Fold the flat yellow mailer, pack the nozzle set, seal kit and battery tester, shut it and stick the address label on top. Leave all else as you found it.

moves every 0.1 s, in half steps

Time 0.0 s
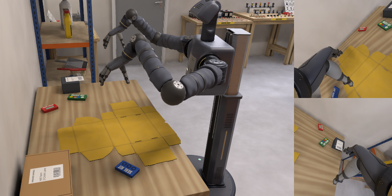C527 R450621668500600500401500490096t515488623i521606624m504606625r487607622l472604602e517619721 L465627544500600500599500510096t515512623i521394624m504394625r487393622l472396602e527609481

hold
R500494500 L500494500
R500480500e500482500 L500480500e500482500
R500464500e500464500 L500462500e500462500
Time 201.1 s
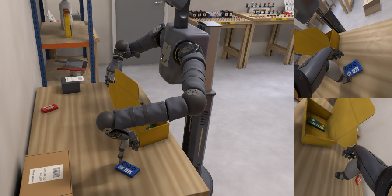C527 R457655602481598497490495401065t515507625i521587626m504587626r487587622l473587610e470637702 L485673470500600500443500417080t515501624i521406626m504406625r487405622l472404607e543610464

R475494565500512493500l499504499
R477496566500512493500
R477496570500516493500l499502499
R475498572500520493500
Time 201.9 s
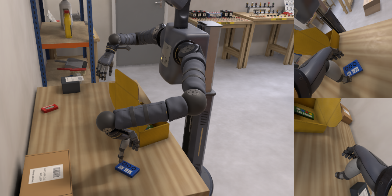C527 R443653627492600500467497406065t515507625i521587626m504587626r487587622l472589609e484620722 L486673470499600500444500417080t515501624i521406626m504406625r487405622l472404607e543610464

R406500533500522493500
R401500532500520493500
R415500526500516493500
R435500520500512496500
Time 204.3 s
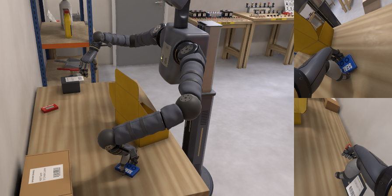C527 R417653636500600500450500414065t515507625i521587626m504587626r487587622l472589609e477624716 L486692471500600500443500417052t515488625i521421626m504422626r487423622l473423609e539616466

Lt500489498i500500499m500498499r501500499
Lt500483497i500502499m500498499r500498499
Lt500485498i500505499m500502499r500501499
Lt500486498i500510499m500506499l500502500
Lm500507499
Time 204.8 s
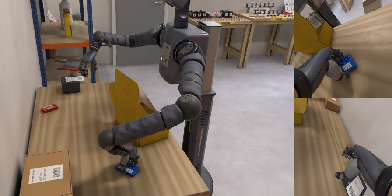C527 R417653636500600500450500414065t515507625i521587626m504587626r487587622l472589609e477624716 L486692470500600500444500417051t516485624i521418625m504418625r487419621l473422609e539616466

Lt499487498
Lt499486498
hold
L500488500
L500468500
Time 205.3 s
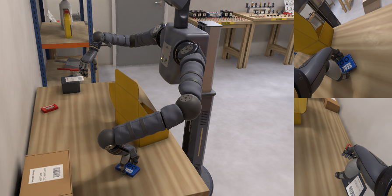C527 R417653635500600500450500414065t515507625i521587626m504587626r487587622l472589609e477624716 L486691471500600500443500418051t515485624i521419625m504419625r487419621l473423609e540616466

L500444500
L500424500
L500412500
L500408500
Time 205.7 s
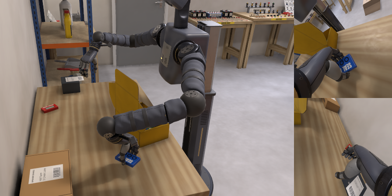C527 R417653636500600500450500414065t515507625i521587626m504587626r487587622l472589609e477624716 L486676470499600500444500417051t515485624i521419625m504419625r487419621l473423609e543611464

L500408500
L500410500e506468494
L500430500e502478497
L500466500e501488498
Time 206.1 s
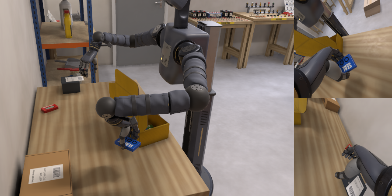C527 R417653636500600500450500414065t515507625i521587626m504587626r487587622l472589609e477624716 L486660470499600500443500418051t515485624i521419625m504419625r487419621l473423609e545605463

Le500498500
hold
hold
hold
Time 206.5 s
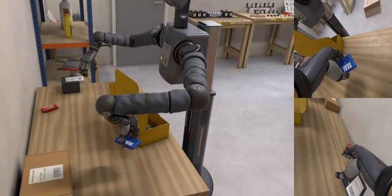C527 R417653635500600500450500414065t515507625i521587626m504587626r487587622l472589609e477624716 L486658470500600500444500417051t515485624i521419625m504419625r487419621l473423609e545605463

B500500503
B500500513
B500500527
R500500496 L504500498 B500500542
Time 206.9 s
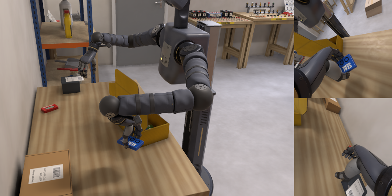C527 R416654633500600500452500412065t515507625i521587626m504587626r487587622l472589609e473624713 L489657469500600500445500416051t515485624i521419625m504419625r487419621l473423609e550605463

L505500496500498500500 B499500554
B499500564
R501498498 B499500571
B499500574
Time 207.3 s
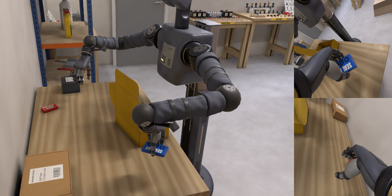C527 R414653609500600500467500406065t515507625i521587626m504587626r487587622l472589609e455624697 L513657460500600500461500408051t515485624i521419625m504419625r487419621l473423609e576605464

B499500575
B500500573
B500500569
B499500561
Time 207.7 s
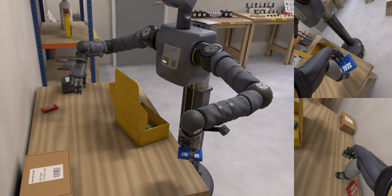C527 R417653574500600500491500400065t515507625i521587626m504587626r487587622l472589609e437624673 L549657454500600500484500401051t515485624i521419625m504419625r487419621l473423609e606605472

B499500550
R501500503 B500500538
B500500524
R498502503 L496500500 B500500510
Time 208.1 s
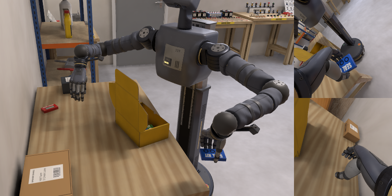C527 R422653558500600500503500400065t515507625i521587626m504587626r487587622l472589609e430624658 L567657454500600500496500400051t515485624i521419625m504419625r487419621l473423609e621605480

L494498501
R498500503 L496498502
hold
hold
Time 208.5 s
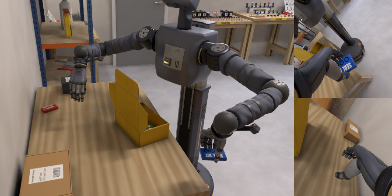C527 R422654559500600500503500400065t515507625i521587626m504587626r487587622l472589609e430624659 L567657455500600500496500400051t515485624i521419625m504419625r487419621l473423609e621605479

hold
L484500521500496500500
L467500545500492500500
L450502568500488500500
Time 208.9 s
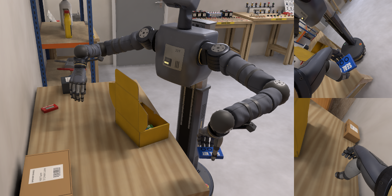C527 R422654558500600500503500400065t515507625i521587626m504587626r487587622l472589609e430624659 L565658457500600500498500400051t515485624i521419625m504419625r487419621l473423609e622605480

L441502581500486500500
L438502586500486500500
L435502587502484501500
L435502587502484501500
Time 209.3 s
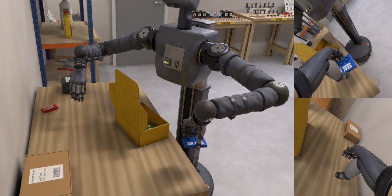C527 R422654559500600500503500400065t515507625i521587626m504587626r487587622l472589609e430624659 L551658476500600500510500400051t515485624i521419625m504419625r487419621l473423609e621606480

L435502587500484500500e479508492
L434502589500484500500e474504488
L434504589501484503500e470508488
L434504589501484503500e463518488
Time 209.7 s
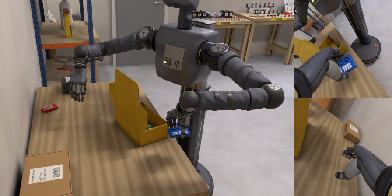C527 R422654559500600500503500400065t515507625i521587626m504587626r487587622l472589609e430624659 L537659495500600499521499402051t515485624i521419625m504419625r487419621l473423609e616608477

L435502587502484501500
L435502587502484501500
L435504587500486500500
L437504588500486500500
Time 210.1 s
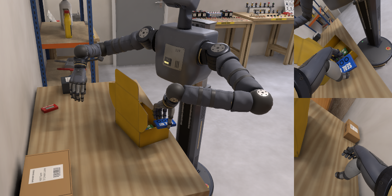C527 R422654559500600500503500400065t515507625i521587626m504587626r487587622l472589609e430624659 L523660513501600500532499405051t515485624i521419625m504419625r487419621l473423609e604613475

L435502587501484503500e425518491
L435502587501484503500
L435502587500484500500
L437502588500484500500
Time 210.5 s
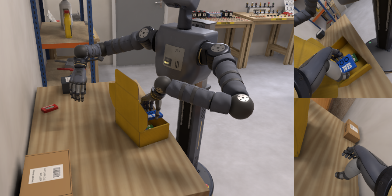C527 R422654559500600500503500400065t515507625i521587626m504587626r487587622l472589609e430624659 L509660532501600500543499410051t515485624i521419625m504419625r487419621l473423609e586618473

L435502587501484503500
L435504587501484503500
L437510583500484500500
L452538569500488500500e425526528
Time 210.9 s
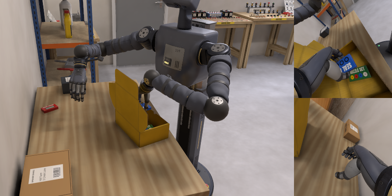C527 R422654559500600500503500400065t515507625i521587626m504587626r487587622l472589609e430624659 L495661550500600500553500415051t515485624i521419625m504419625r487419621l473423609e565623477

L464568548500492500500
L482592524
L496598507501498503500
L504588498
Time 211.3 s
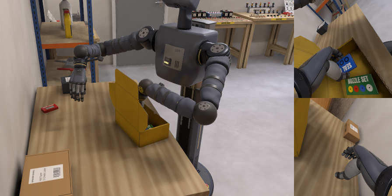C527 R422654559500600500503500400065t515507625i521587626m504587626r487587622l472589609e430624659 L490679557501600500556500417051t515485624i521419625m504419625r487419621l473423609e560632482

L502568497
L501548498
L500534500
L501522498
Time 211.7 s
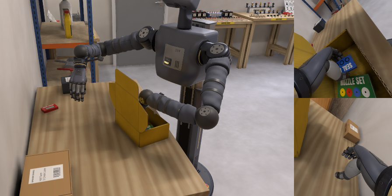C527 R422654559500600500503500400065t515507625i521587626m504587626r487587622l472589609e430624659 L490690557500600500556500417051t515485624i521419625m504419625r487419621l473423609e562637485

hold
hold
hold
R480502513498492506500r500501500l500501500 Lt499489499i499506500m501504500r500501500
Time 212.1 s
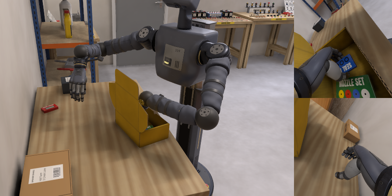C527 R422654559500600500503500400065t515507625i521587626m504587626r487587622l472589609e430624659 L491691557500600500556500417051t515485624i521419625m504419625r487419621l473423609e563638485

R457504527495484511500t500499500i500501500m500501500 Lt500496500i500502500m500501500
R437508543493476515500 L500492500t500501500i500499500m500499500r500499500l500499500
R425510552493472519500t500498500r500502500l500501500 L500482500t500502500i500498500m500498500r500498500l500497500
R416510553490470522500r500501500 L500462500t500503500i500497500m500497500r500496500l500496500
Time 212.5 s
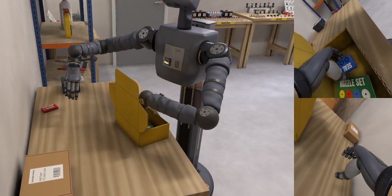C527 R409655566490599495519497402066t515506625i521588626m504588626r487588622l472590609e432620666 L491689557500600500556500417055t515487624i521418625m504418625r487418621l473422609e563637484

R415512555490468522500i500501500m500501500r500502500 L500446500t500500499i500499500m500499500r500499500l500499500
R415512555490468522500r500501500 L498428499t500505500i500496500m500496500r500496500l500494500
R414512557490468522500t500499500i500502500m500502500l500501499 L500416500i500498500m500498500l500494501e482456484
R414512557492468523500r500501500 L500412500m500498500e480452483
